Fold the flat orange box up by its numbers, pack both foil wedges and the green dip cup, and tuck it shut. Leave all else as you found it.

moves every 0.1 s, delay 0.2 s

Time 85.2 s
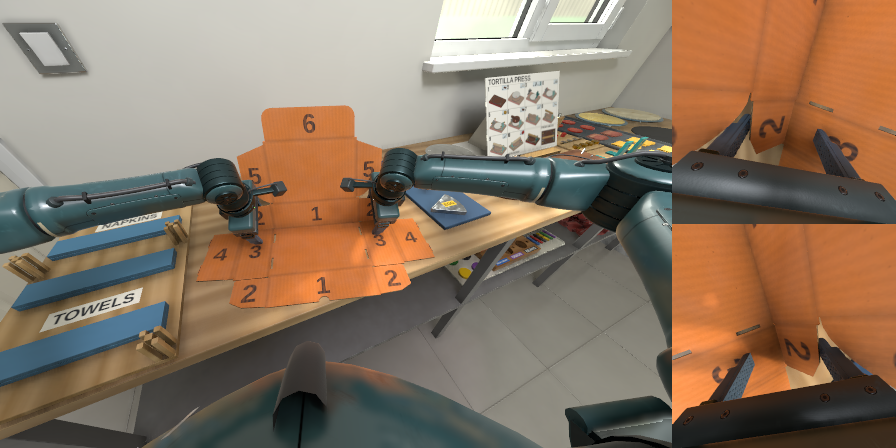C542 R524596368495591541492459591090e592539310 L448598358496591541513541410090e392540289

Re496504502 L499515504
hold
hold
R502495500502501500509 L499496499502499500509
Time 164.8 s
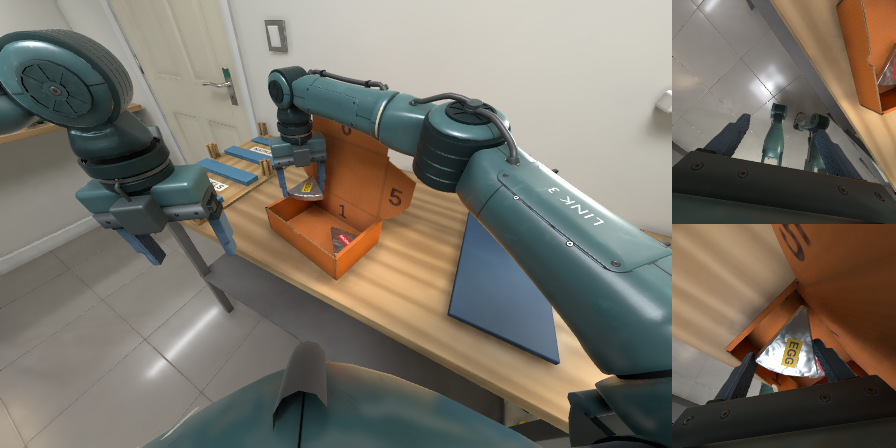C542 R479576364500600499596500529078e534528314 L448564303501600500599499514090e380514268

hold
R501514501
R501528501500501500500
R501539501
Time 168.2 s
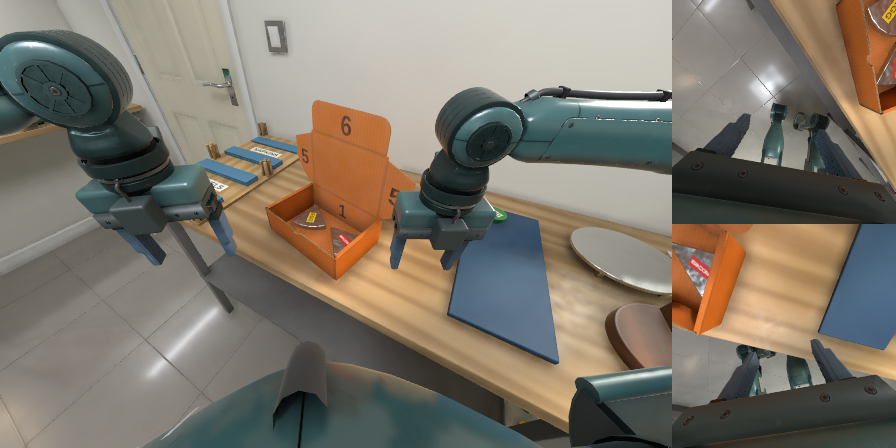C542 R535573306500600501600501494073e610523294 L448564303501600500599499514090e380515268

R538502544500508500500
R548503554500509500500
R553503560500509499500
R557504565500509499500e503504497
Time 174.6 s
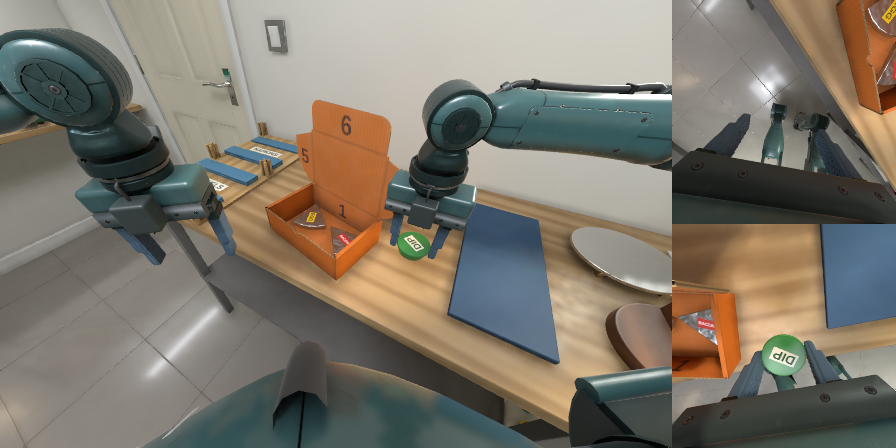C542 R528573317501600500588500453055e598521302 L448564303501600500599499514090e380515268

R439503540e436500528
R436504546e432503523
R439505547e433505516
R445505547
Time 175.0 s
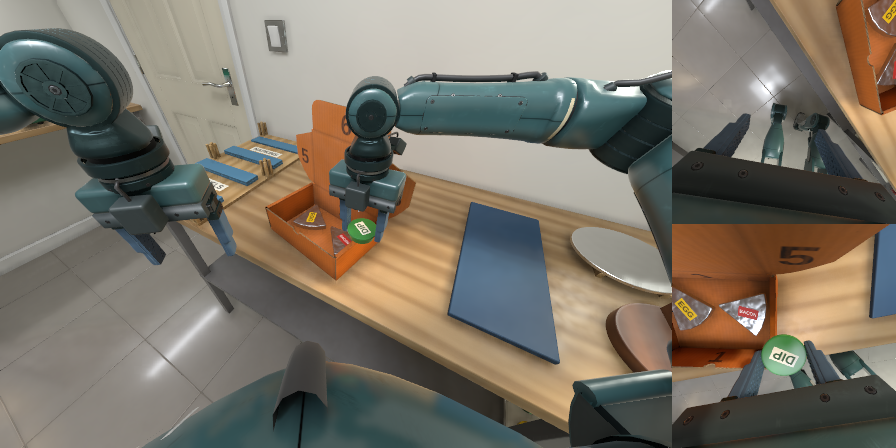C542 R504574331500600499588499453055e572520314 L448564303501600500599499514090e380514268

R457504538
R478502520
R495500506
hold
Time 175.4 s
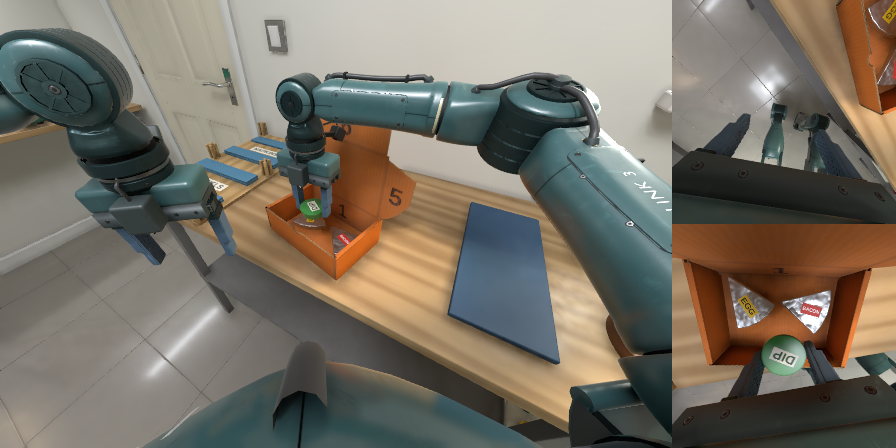C542 R483576348500600499588499453055e550523316 L448564303501600500599499514090e380514268

hold
R500500500501500500500
R500501500
R500512500
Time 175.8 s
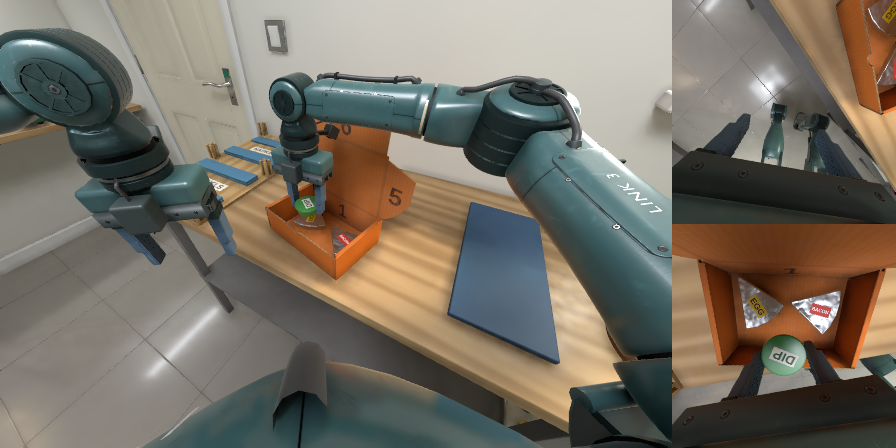C542 R483576348500600500588500453055e551523316 L448564303501600500599499514090e380514268

R499525500
R499536500
R499541500e498519503
R500538499e499516502
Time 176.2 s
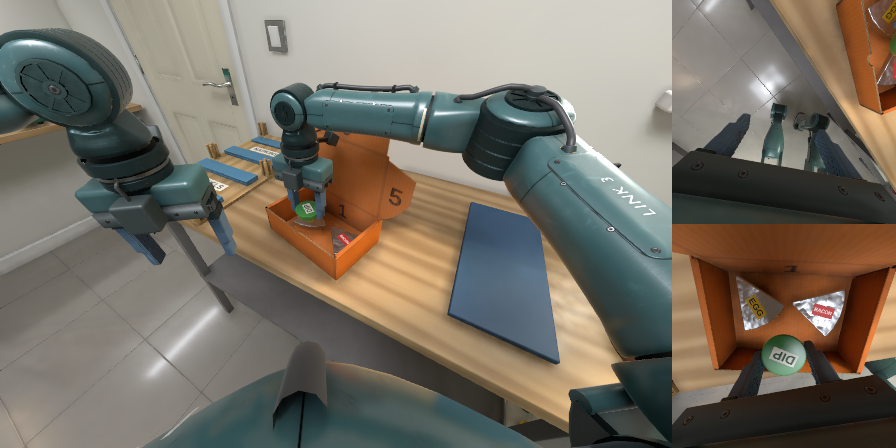C542 R483583348500600500588500453055e551528317 L448564303501600500599499514090e380514268

R500530499
R500521500
R500514500500499500510
R500507500
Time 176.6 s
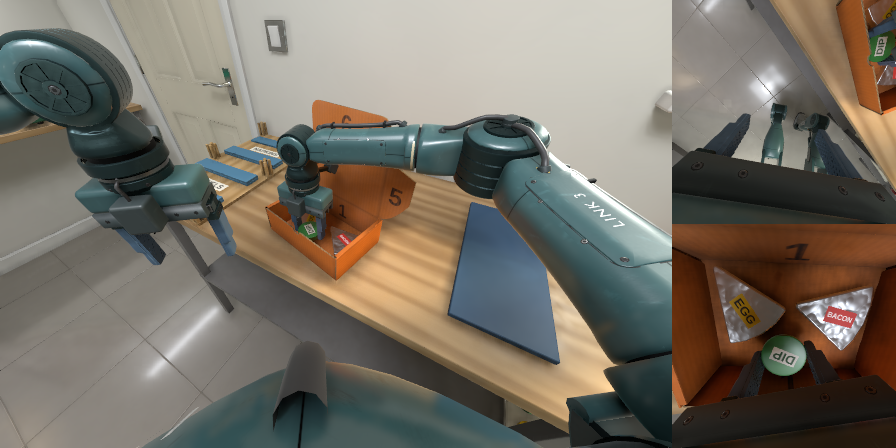C542 R482598348500600500588500453055e550534318 L448564303501600500599499514090e380514268

R500502500500500500500
R500500500
hold
hold
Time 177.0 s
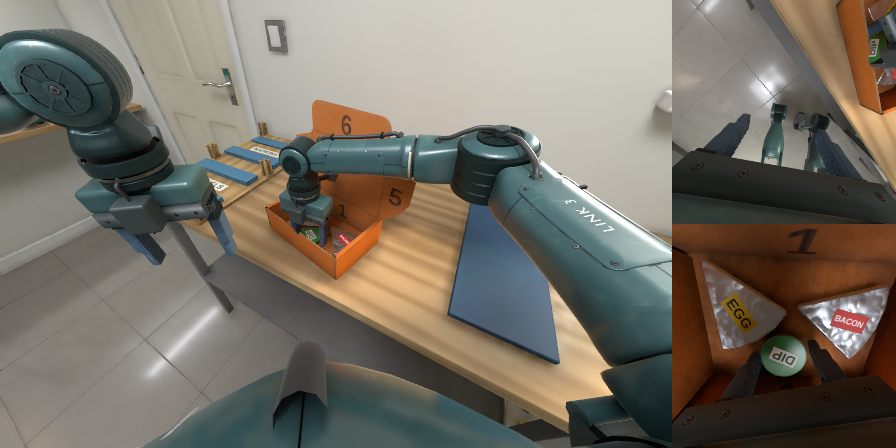C542 R482601348500600500588500453065e550535318 L448564303501600500599499514090e380514268

R500482500
R500463500
R499446499500499500500e500472497
R500440498500497500500e498468496
R507448494500491500500e507473496
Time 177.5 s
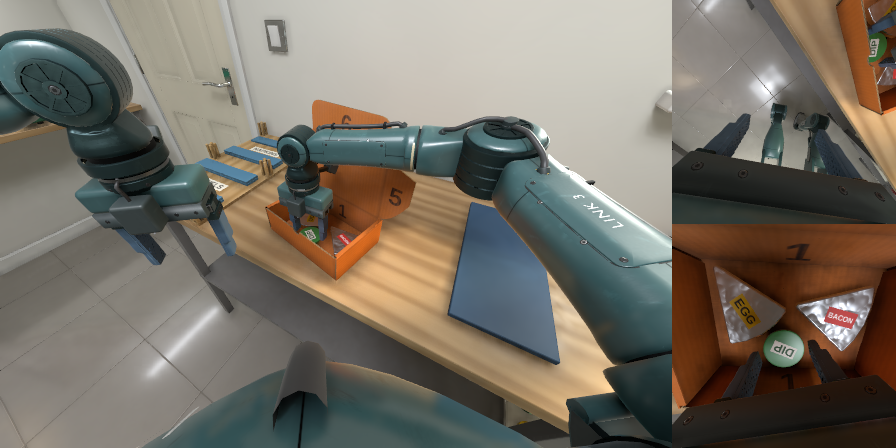C542 R482591348500600500589500454065e551529317 L448564303501600500599499514090e380514268

R519462490499484500500e520482497
R535472483499481500500e538486496
R549475477499481500500e552488493
R564479469499481500500e568492486
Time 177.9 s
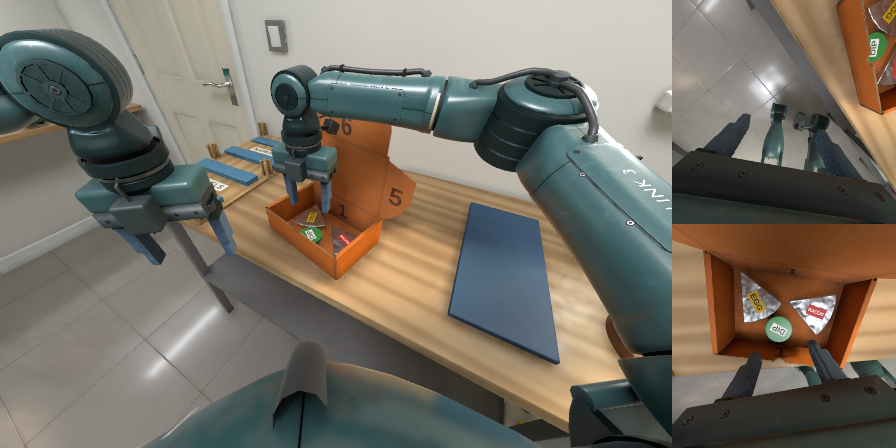C542 R488570345500600500595500469065e560519315 L448564303501600500599499514090e380514268

R577484464499481500500e579498477
R588489459499481499500e586505465
R592493457499482499500e585511453
R565497469499488499500
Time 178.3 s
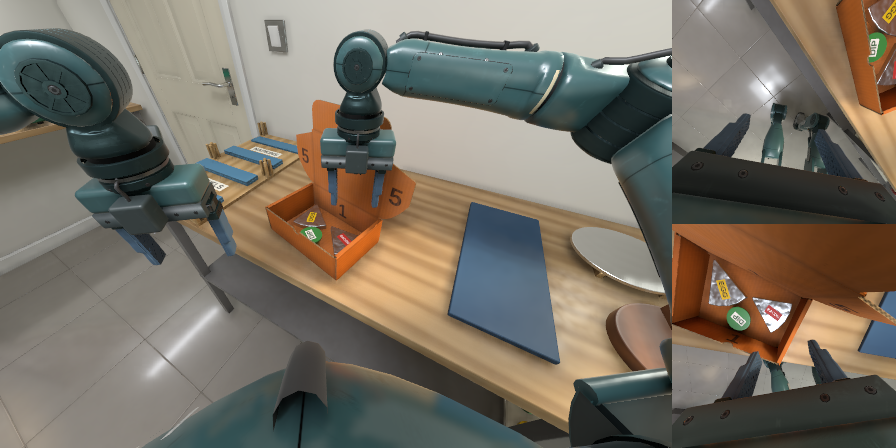C542 R516562332499600501600501497065e592518306 L448564303501600500599499514090e380515268

R527500487
hold
R500501501
hold
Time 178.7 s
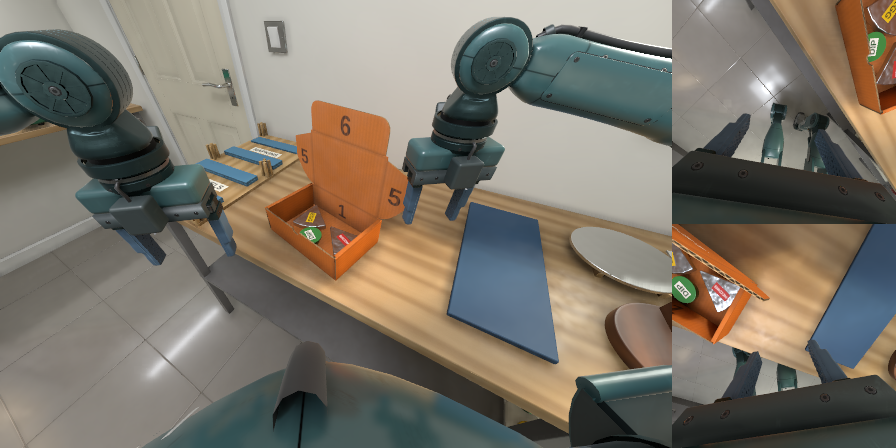C542 R538561321500600501599500511065e607521296 L448564303501600500599499514090e380515268

B500501498
B500504496
B500507492
B500511488
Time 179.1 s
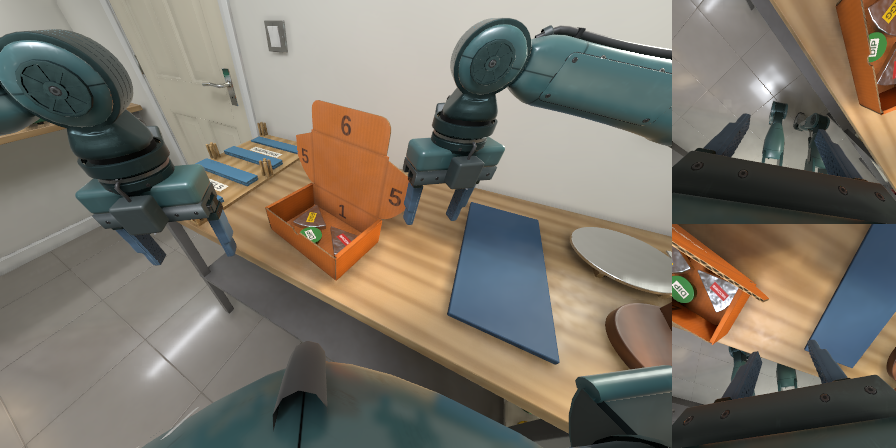C542 R538561322500600500599500511065e607521295 L447564303501600500599499514090e380514268

B500514484
B500517481
B500519478
B500522475
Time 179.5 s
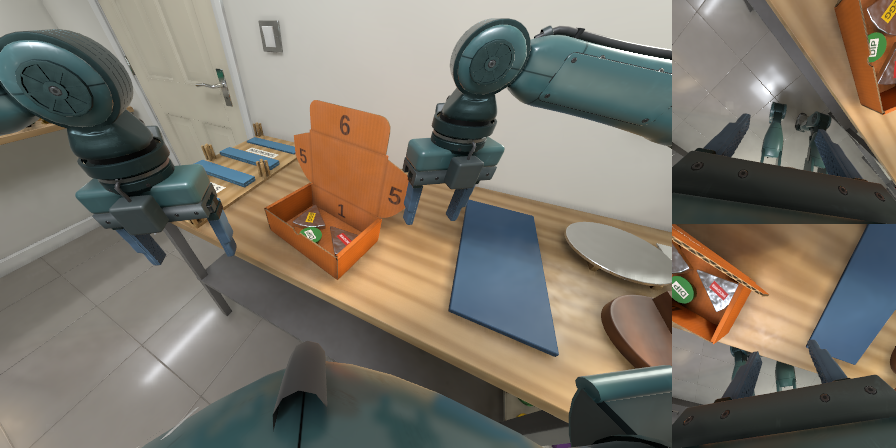C542 R538561322500600500599500511065e606521295 L448564303501600500599499514090e379514269

B500525471
B500527468
B500530466
B500532464
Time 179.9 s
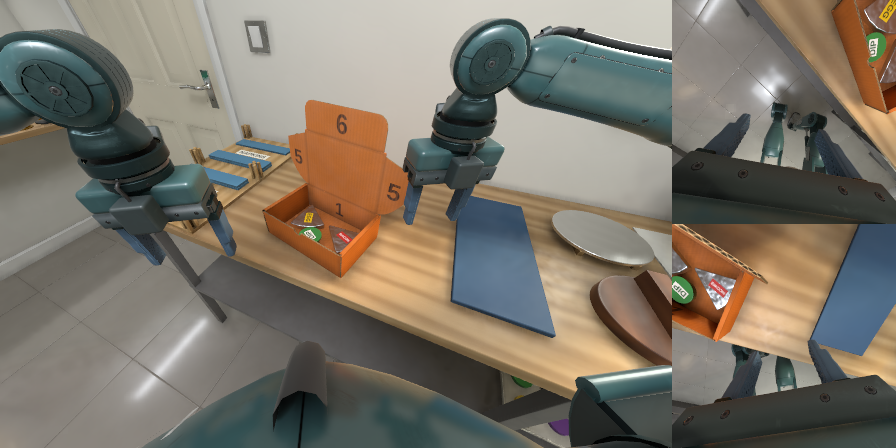C542 R538561322500600500599500511065e606521294 L448564303501600500599499514090e379514270

B500534461
B501535459
B501537457
B501538456
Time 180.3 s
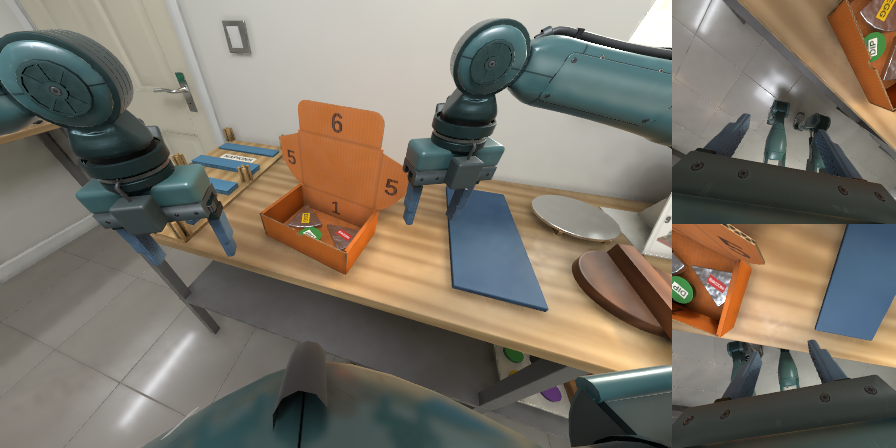C542 R538561322500600500599500511065e606521294 L448564303501600500599499514090e379514270

B500539456
B501540455
B501540454
B501540453
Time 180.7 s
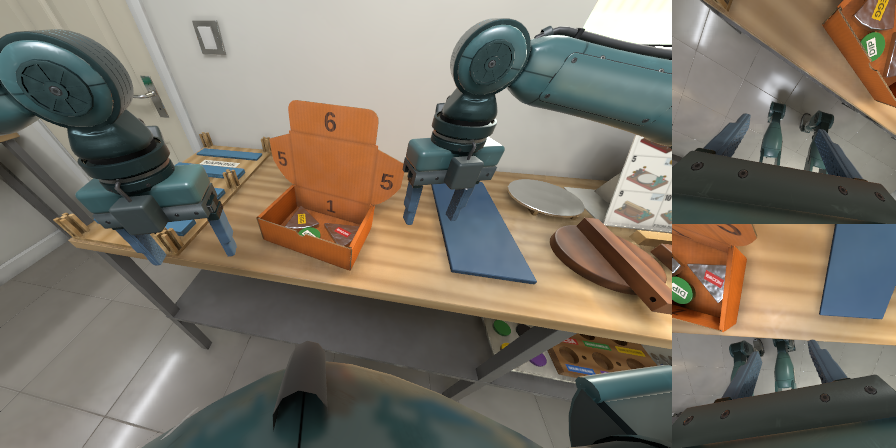C542 R538561322500600500599500511065e606521294 L447564303501600500599499514090e379514270

B501540454
B501540454
B500539455
B500538456
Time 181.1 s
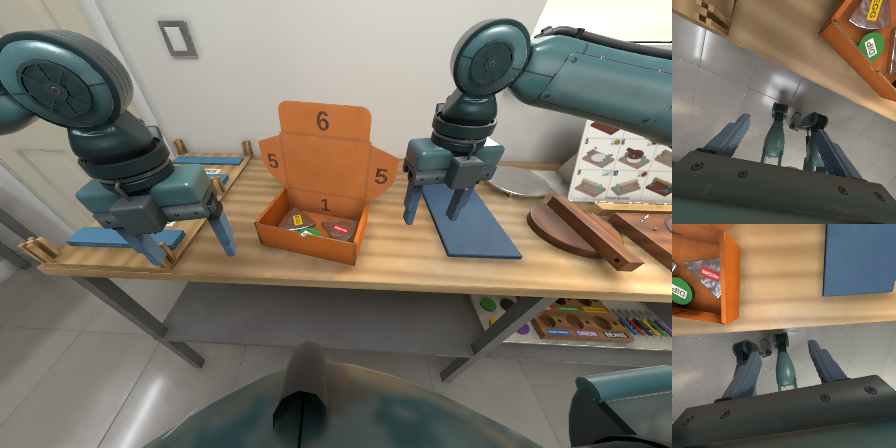C542 R538561322500600500599500511065e606521294 L447564303501600500599499514090e379514270

B501537457
B501535459
B500534461
B500532463
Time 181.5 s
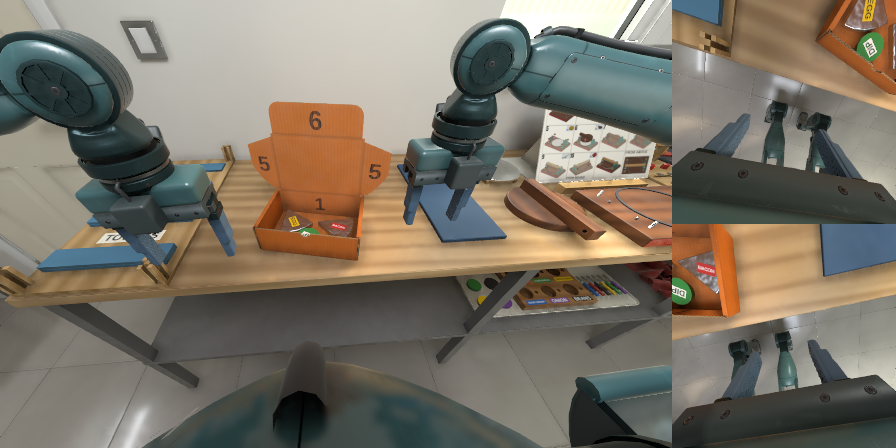C542 R538561322500600500599500511065e606521294 L448564303501600500599499514090e379514270

B500530465
B500528468
B500525471
B500522474
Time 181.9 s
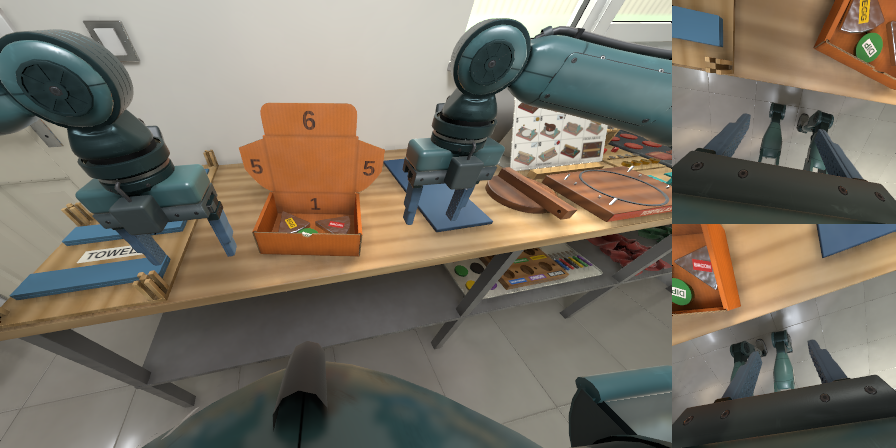C542 R538561322500600500599500511065e606521294 L448564303501600500599499514090e379514269

B500520478
B500517481
B500514484
B500511487
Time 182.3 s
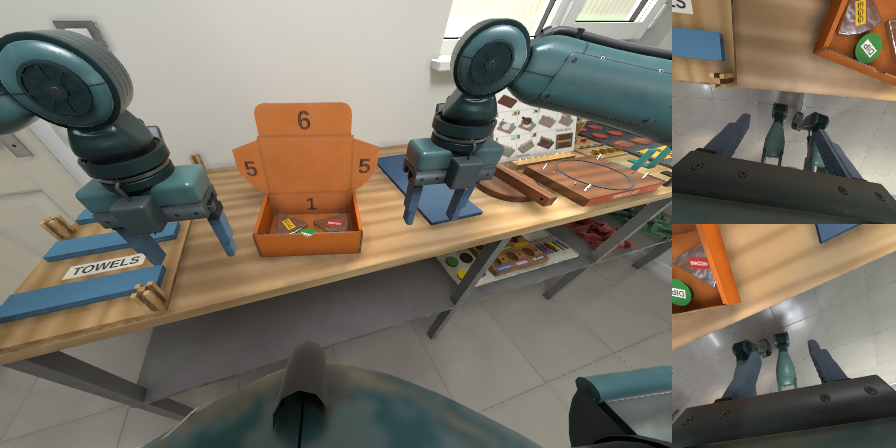C542 R538561322500600500599500511065e606521295 L448564303501600500599499514090e380514269

B500508491
B500504495
hold
hold
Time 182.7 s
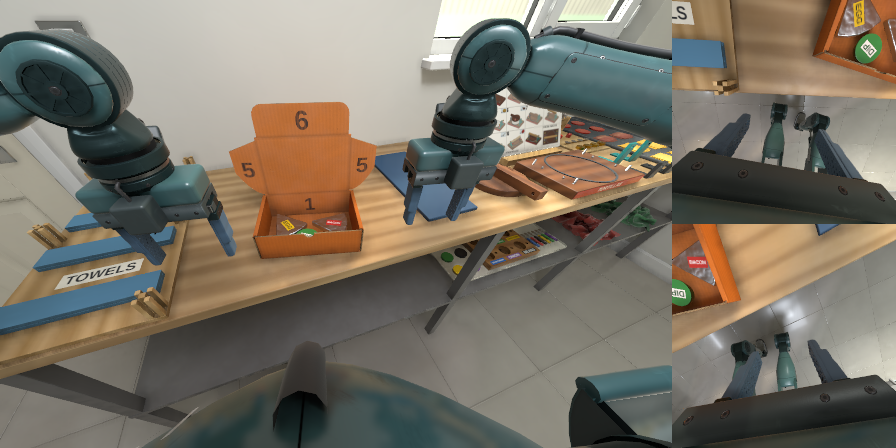C542 R538561322500600500599500511065e607521296 L448564303501600500599499514090e380514268

hold
hold
R501496503501483503465 L489496502502516498460
R502492508503466506500 L479491505505533496460
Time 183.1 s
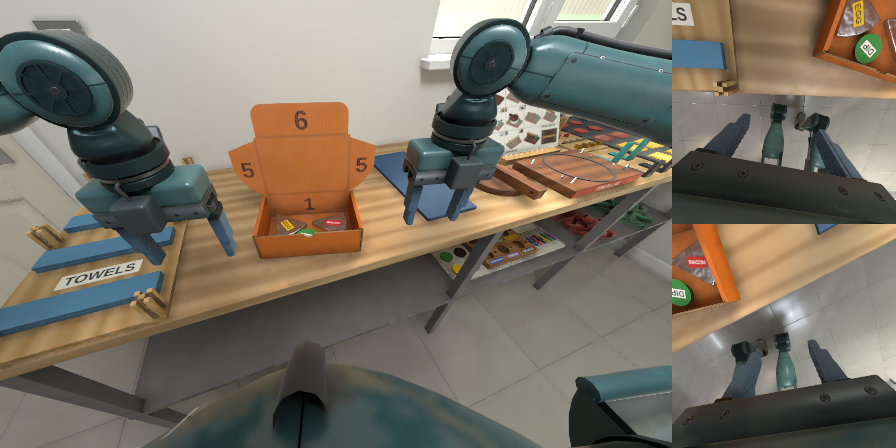C542 R538561322500600500599500511065e607521296 L448564303501600500599499514090e380514268

R501491513504459507500 L475490509506540495460
R500493518504459506500 L477491514506541496460
R499495523503459506500 L480493520506540496460e492510489
R498496527503459506500 L483494523506540496500e496507495
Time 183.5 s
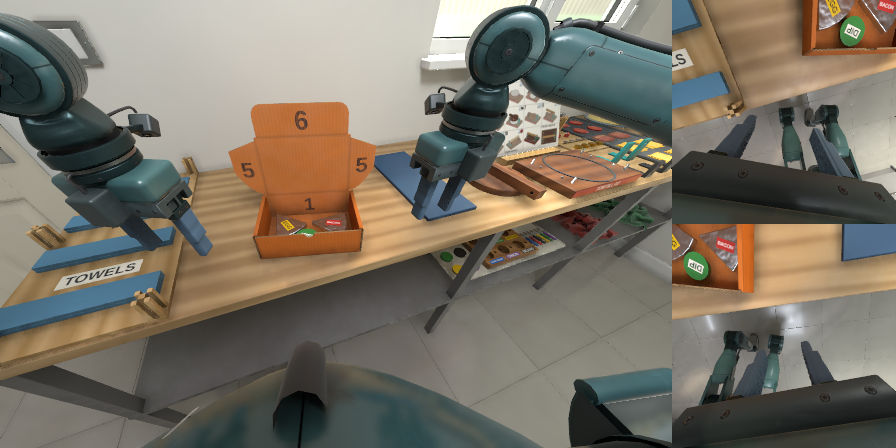C542 R539558326492600503584505555038e609524295 L439561306509600504595493469066e374521261

R497497530504460506500 L486496526506540496500e499507502
R496499532504463506500 L490497529506539496500e503505509
R495499538503471505500 L494499533505530497500
R493501545502479503500e476500519 L496499538504521498500
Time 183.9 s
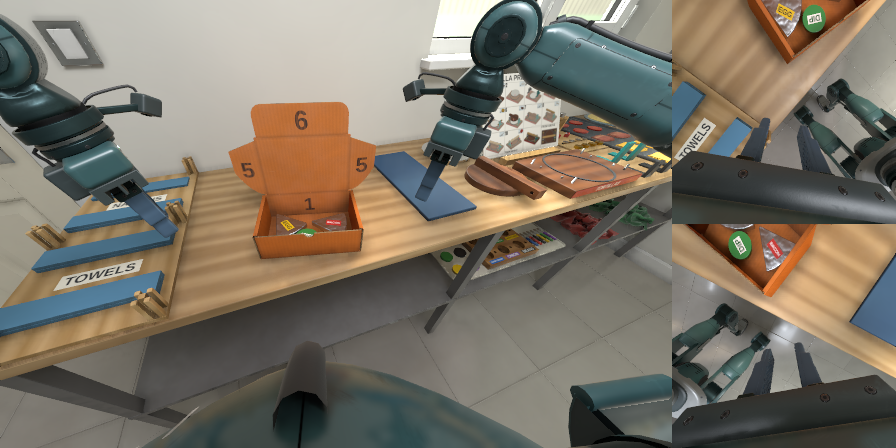C542 R538556337481598501539507592030e606527298 L433559316518598504561492422031e373524261

R490502553502482503500e466498524 L496500546503516499500
R488502558502484502500e457498526 L496501550502513499500
R489503552502487502500e456498524 L498502545502510499500
R490502542502490501500e459495518 L499501538502508499500
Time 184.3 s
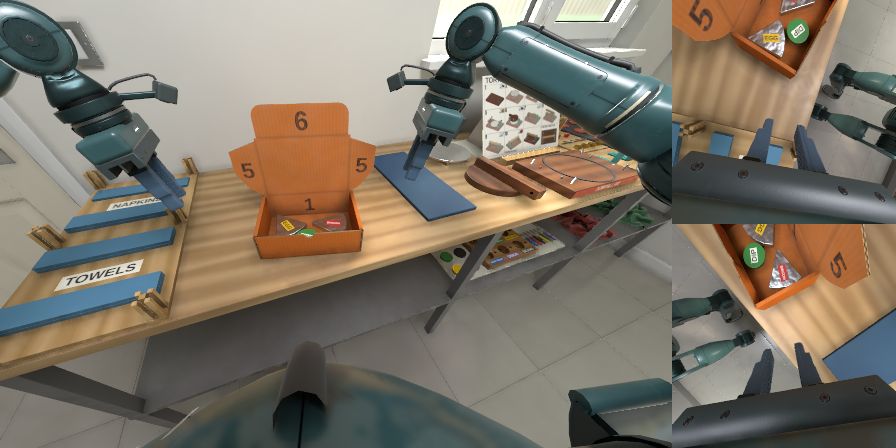C542 R534557358476597496507505600030e592527308 L430559333523597502534494406031e380524272

R492501537502492501500 L500500533502507500500
R492501535502493501500 L500501533502506500500
R495501523501495500500 L500502535502506499500
R498500509 L501502537501506499500
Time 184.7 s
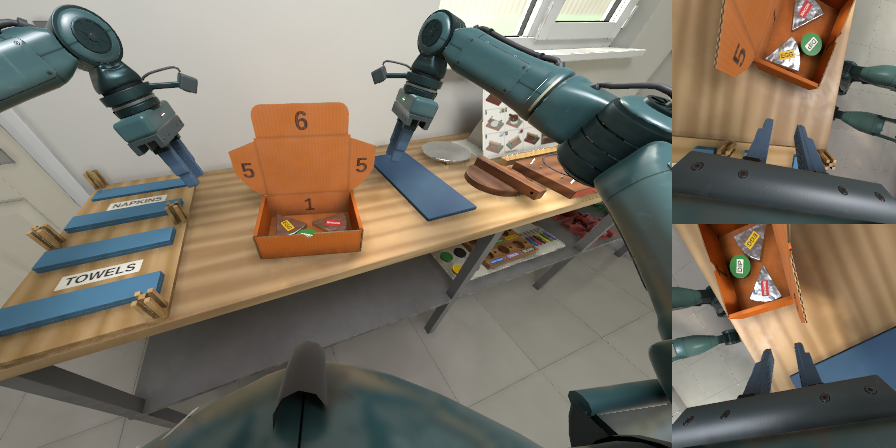C542 R530558376474597494493504600030e573526315 L430559349525597501522495403031e389524283

L502501538501507500500
L502501537502507500500
L501502524
L500501510
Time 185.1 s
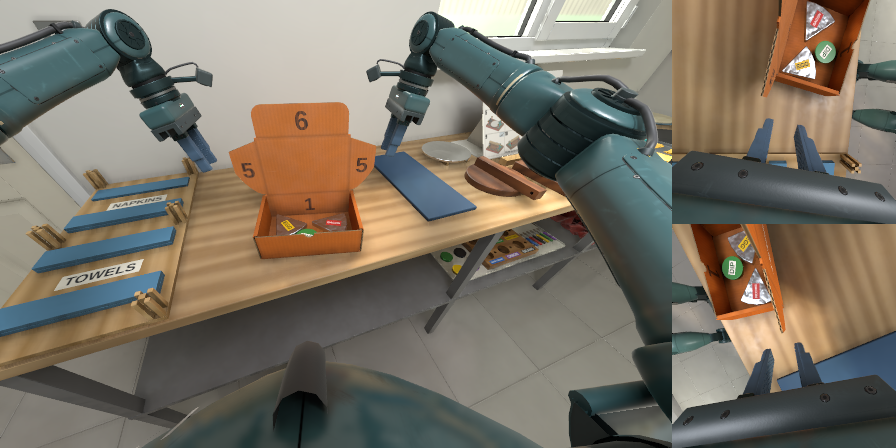C542 R529558380475597494489503599030e569525315 L430560365526597499512496401031e405524295

hold
L500499500
L500499500500500500500
hold
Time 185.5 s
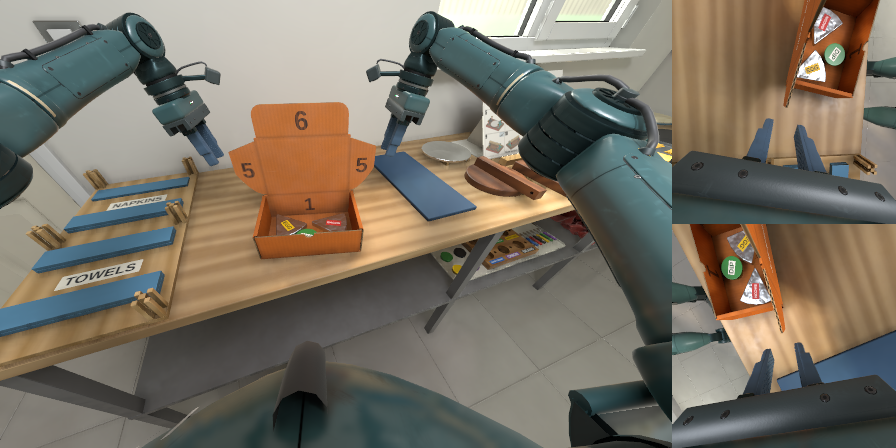C542 R529558380475597494490503599030e569525315 L431561369526597500510497401031e408524296

hold
R501500500
hold
hold
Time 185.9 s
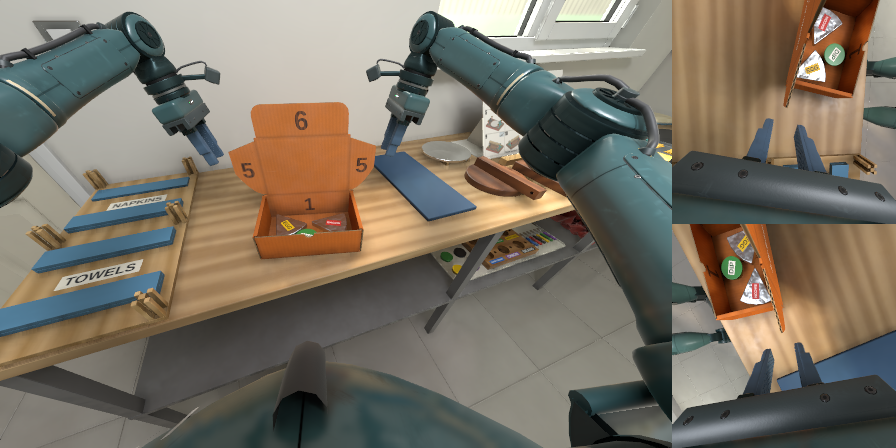C542 R529558380475597494490503599030e569525315 L431560369526596500510497401031e408524296

hold
R484502501500500500496 L515502501500500500496
R469503501 L530504502e509498504
R465503500 L534503503500500500496
R474501499501500500496 L526501503
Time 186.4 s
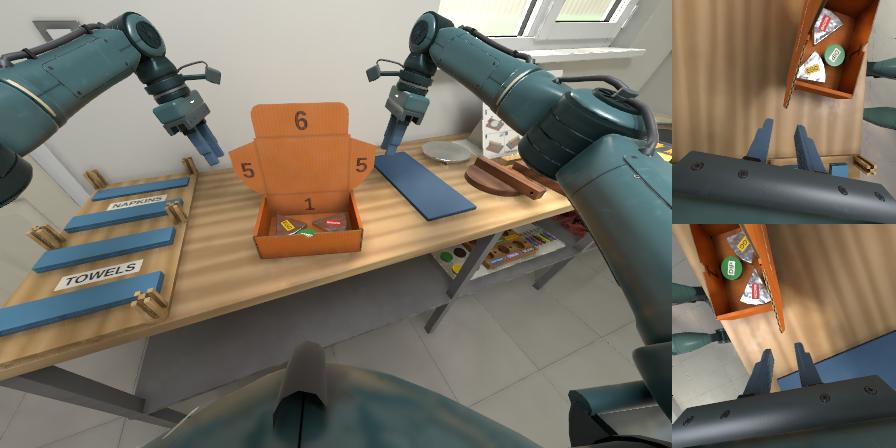C542 R525558380475597494490503599026e565525316 L435561369526596500510497401027e410523297

R485500499 L515500502501500500496
R495500500500500501496
L499500500500500500496
R500500500500500500496
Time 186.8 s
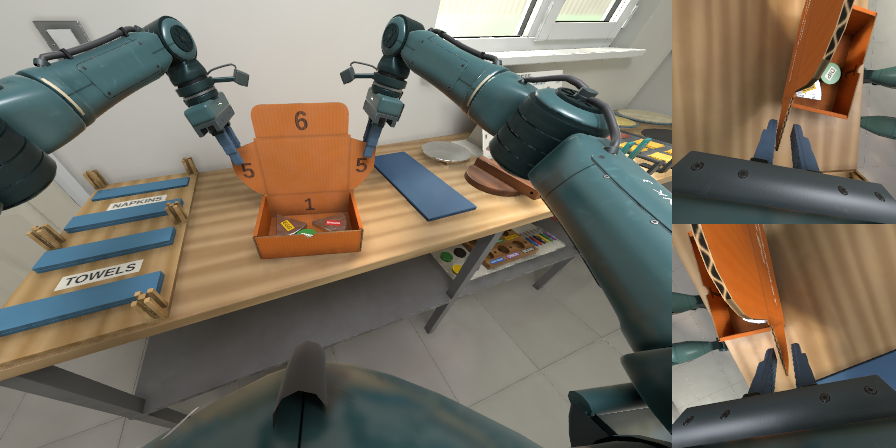C542 R516559380475597495490503599018e560525317 L444562370526597500510498401020e413523298

L501500499500500500496
R500500500500500500496
L500500500500500500497
R500500500500500500497
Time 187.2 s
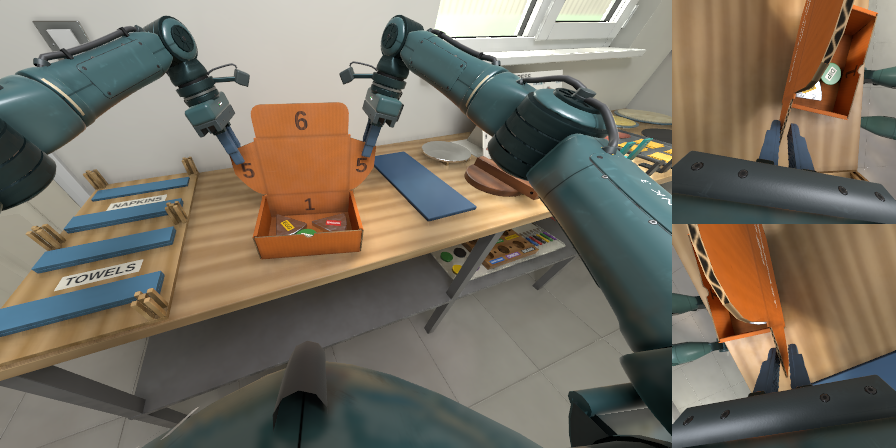C542 R516559380475597495490503599010e560525317 L444562370526597500510498401012e413523298

L500500500500500500497
R500500500500500500497
hold
R501500500500500500500
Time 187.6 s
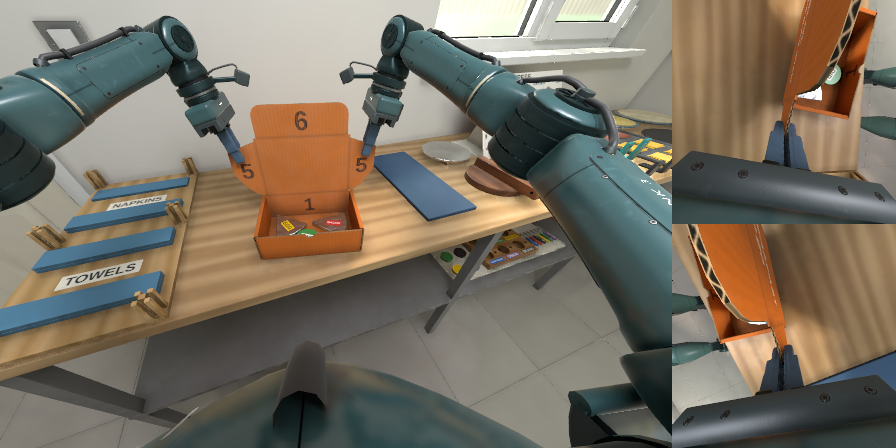C542 R516559380474597495489503599003e560525317 L444562370526597500511497401003e413523298

L500500500500500500497
hold
R501500500500500500506
L500500500500500500506
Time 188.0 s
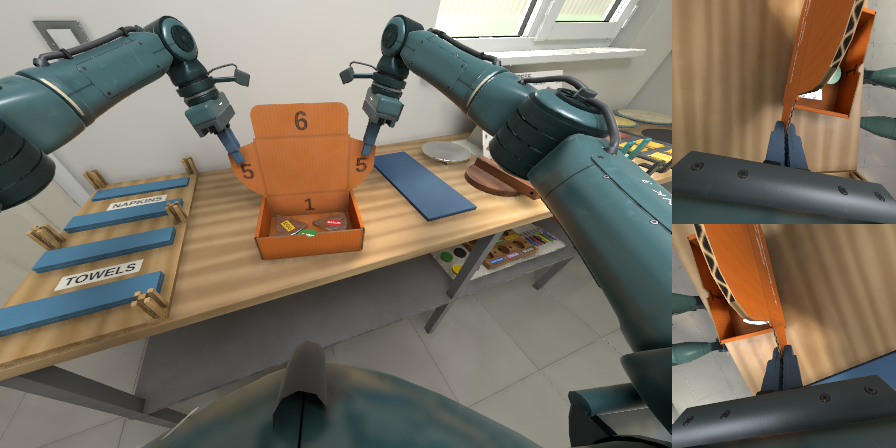C542 R516559380474597495489502599002e560525317 L444562370526597500511497401002e413523298

hold
hold
hold
hold
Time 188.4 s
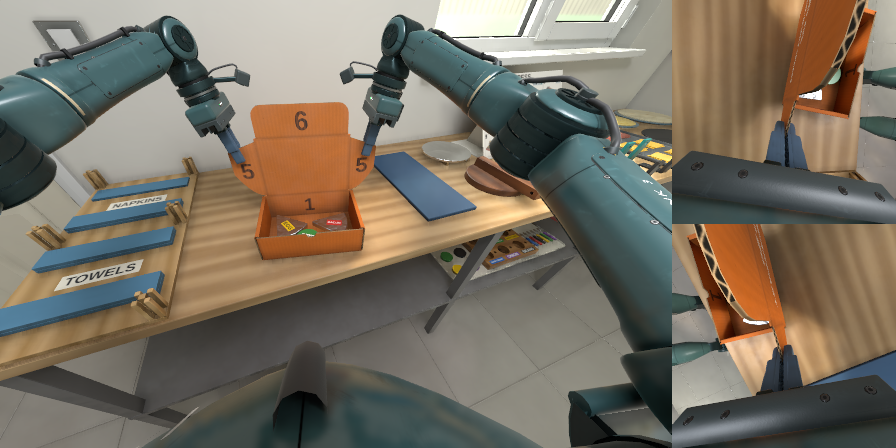C542 R516559380474597495489502599002e561525317 L444562370526597500511497401002e413523298

hold
hold
R500500496500510500500 L500500497500491500500
R500500493500521499500 L501499494500480500500
R499500490500531499500e530499495 L503499491500469500500
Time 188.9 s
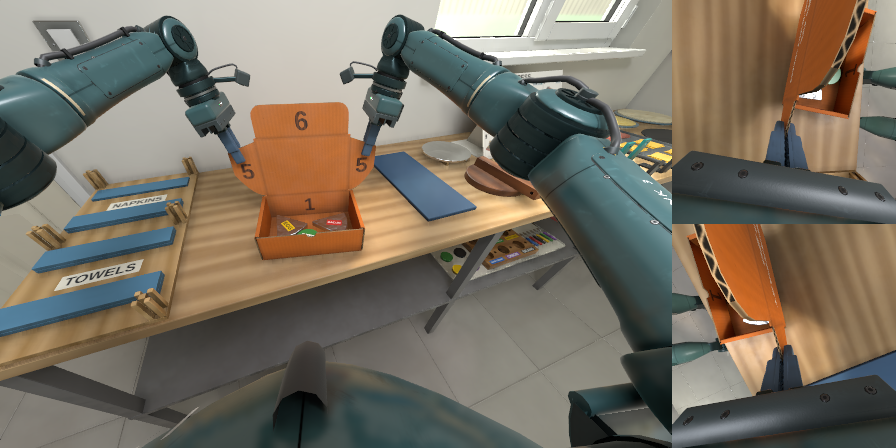C542 R516559379474597497495502600002e563526316 L444562370526597501515497401002e412523298

R497500488500539499500e529495493 L505499489500461500500
R495500486501544499500 L508499487501456500500e477490484
R493500485502547499500 L510499487501453500500e484487486
R490501486503547500500 L513500488501452499500e493487491
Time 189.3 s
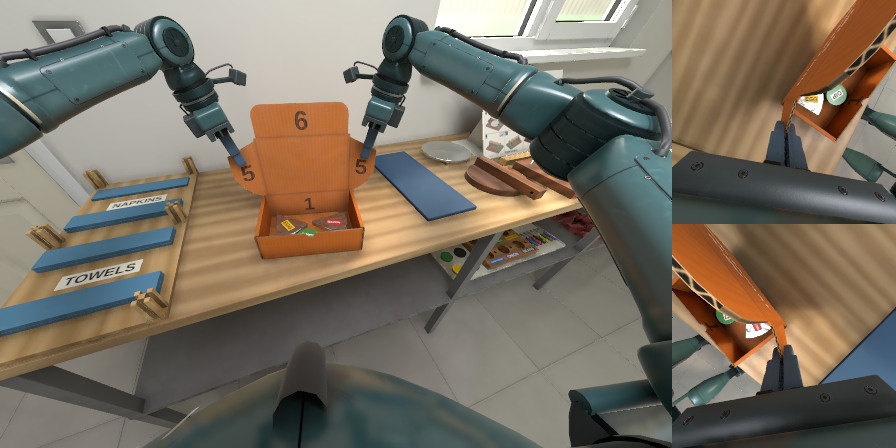C542 R515559374477597510546501589002e575524314 L446561365520597515564499423002e401521291

R489501488503547500500 L514501490501452499500e501487496
R488501490503546501500 L514501492502455499500e508486500
R488501491505543502500 L514501493503458498500
R490503491508535502500 L512503492506465497500
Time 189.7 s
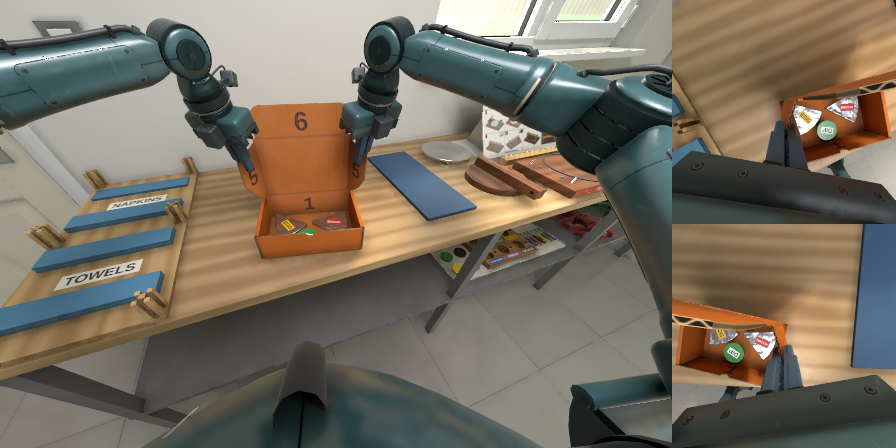C542 R510559369489596526592500540002e577520313 L451561361504596528598501480002e400515289

R493504490512526503500 L509505491510473498500
R498509486518515503500 L505509486517485499500
R501513482524505503500 L503512482522494501500
R503516481526499502500 L501516480525500502500e480502486
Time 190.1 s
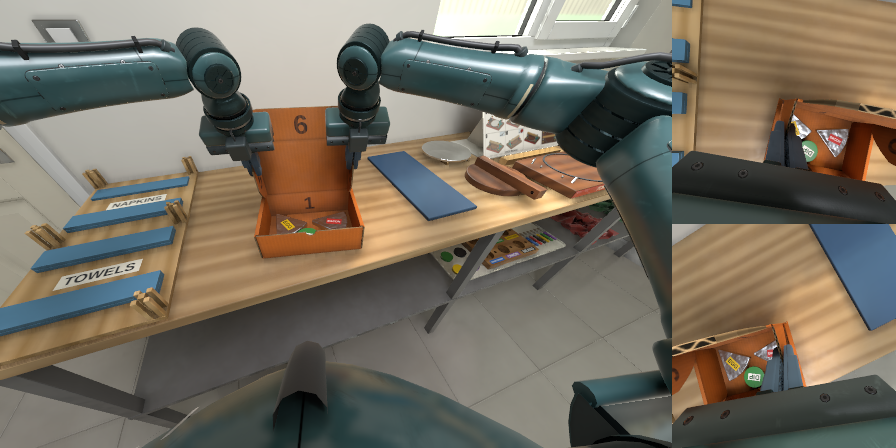C542 R507561364497590544600502502003e578519312 L455563357492589544598499519002e400512287

R504518482526497501500 L500519482525503503500e484506490
R504521484527497500500 L499521483525504504500
R504522486528497500500 L499523485526503505500
R503521489526498500500 L499523488524502504500
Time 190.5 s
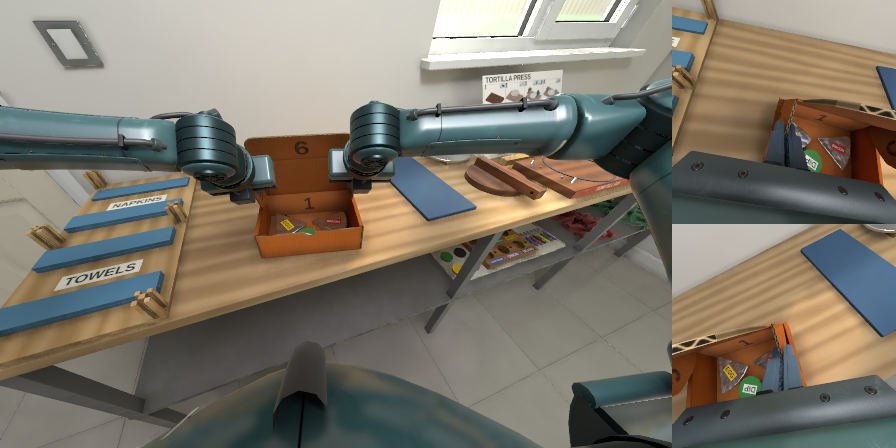C542 R508569357493566575600503506003e586523310 L456571350490565575599498515003e393515284

R502520492524499501500e492521507 L500522491522501503500
R501516495520500501500 L500519493518501502500
R500512497515500501523 L500515496514501501500
R500506498509501501500 L500509498508500500500e505511506
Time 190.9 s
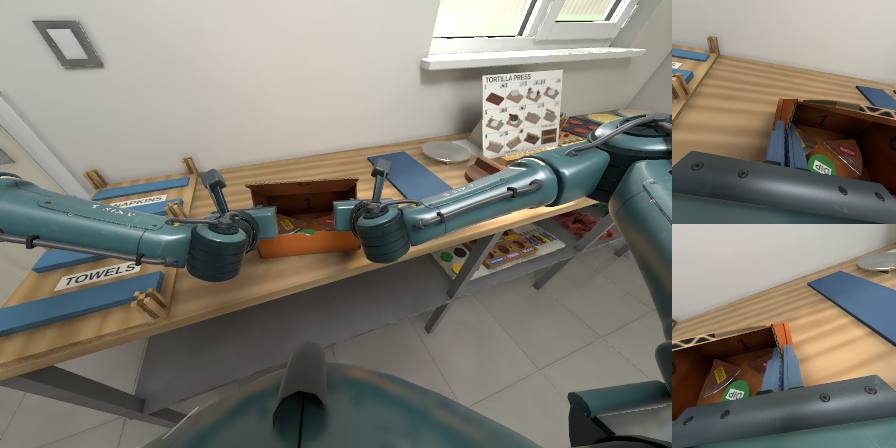C542 R509577352490536593599501510003e585532312 L456579345489536593599499512003e394527288

R500502500 L500504499
hold
hold
R500500501500500500500
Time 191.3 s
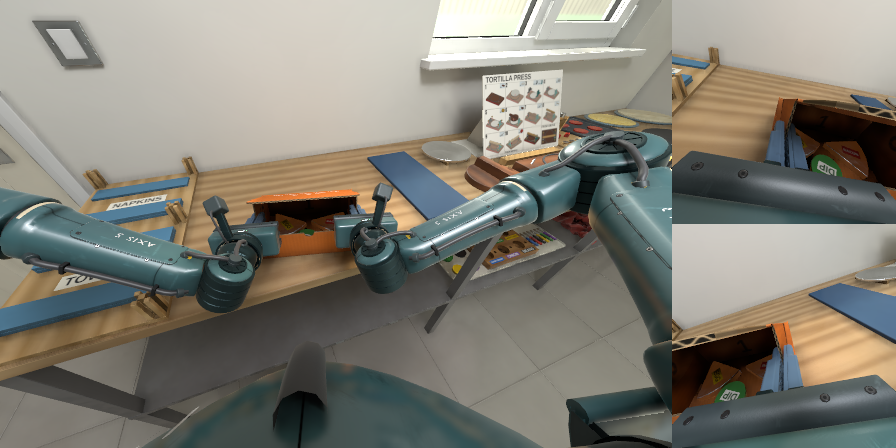C542 R509579352490529595600501510005e583535313 L456581345489529595599499512003e396529290

hold
hold
R500499497
R501495483
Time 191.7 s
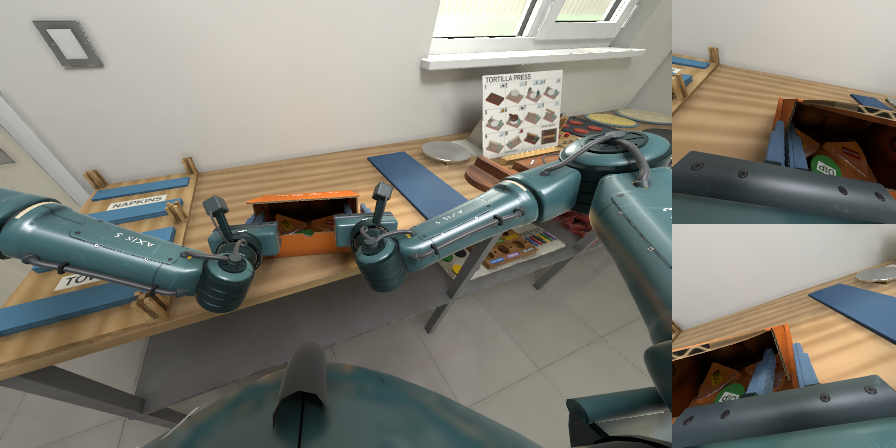C542 R509579352490529595600501510026e583535313 L456581345489529595599499512002e396529290

R505491471498498498500e504493498
R518491479491488489500e536475481
R531494494484476479540e568461456
R531493499481472477540e567461446
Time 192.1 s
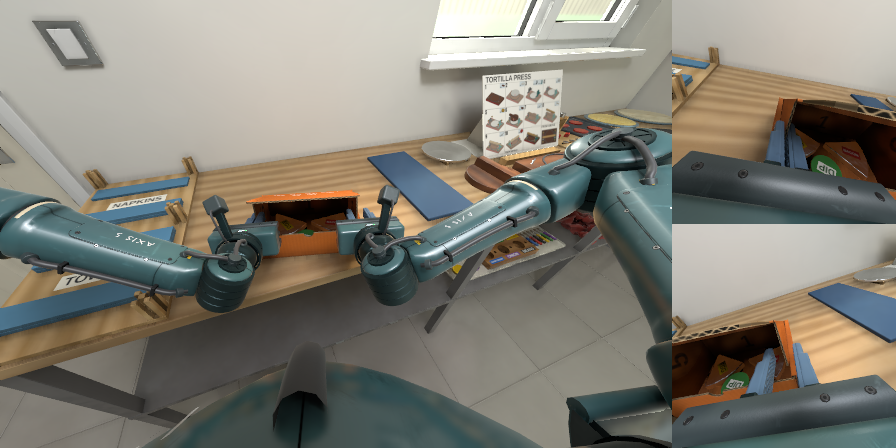C542 R513576344486535593598495517026e589531310 L456581345489529595599499511002e396529290

R523492498481473478540e548464450
R516490499482474479540
R511487498484475481540
R508485498485477482540
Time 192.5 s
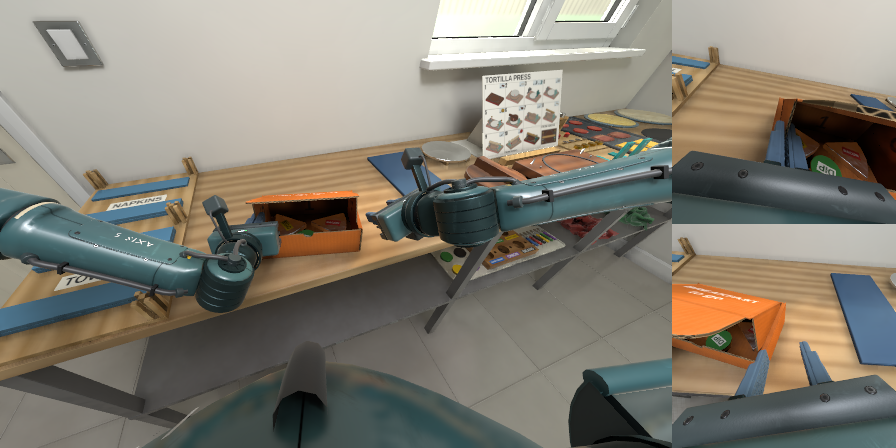C542 R523572344469565570578476557052e610515290 L456581345489529595599499512002e396529290

R505485498484477481540e492478496
R499486497482474478540e481486512
R492488495480471476500e469488524
R481490494478468474500e449484535
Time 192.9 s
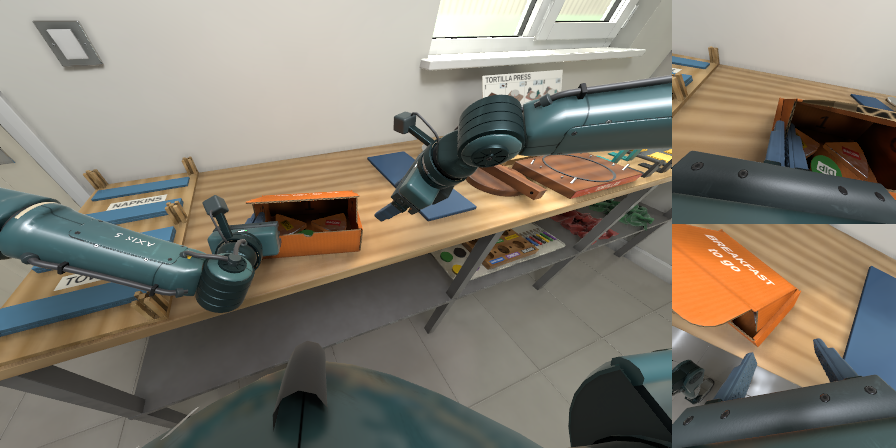C542 R525566343471586542546474585088e608506287 L456581345489529595599499512002e396529290

R469492494478466473500e431484540
R455495492483473479500e426489535
R446499492490485488500e431494525
R445503493495493494500e441499517
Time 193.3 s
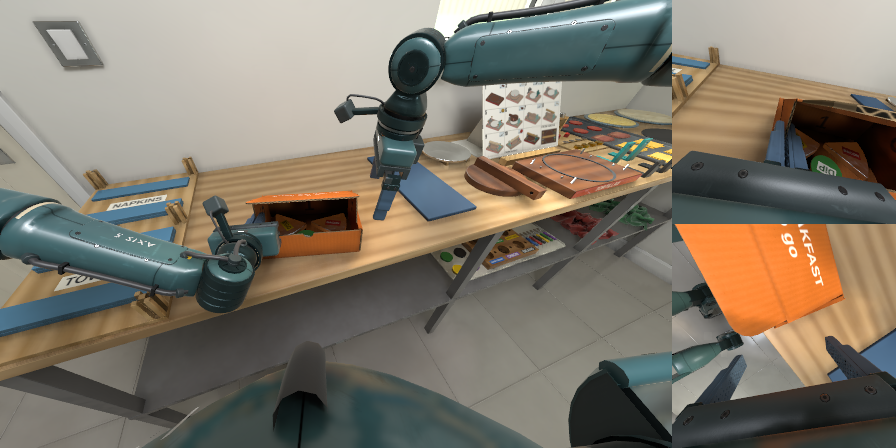C542 R513562340494600505497495600110e582500302 L456581345489529595599499512002e396529290

R449507494498497497500e449502511
R455512494e458504508
R461516495e465507506
R475512497
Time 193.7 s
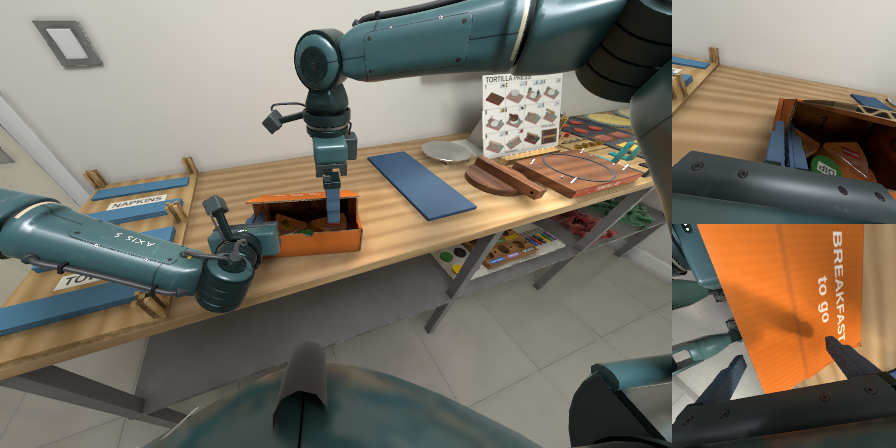C542 R491565337500600500490500599110e559501308 L456581345489529595599499512002e396529290

R491505499500499500500
R499500501
hold
L500501500499500500524
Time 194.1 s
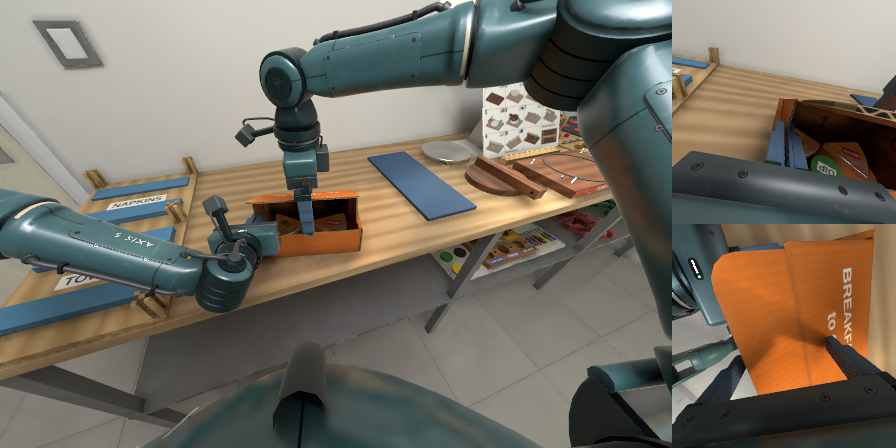C542 R484568336500600500489500599110e553502309 L456581345489529595599499512002e396529290

hold
hold
hold
L500499500
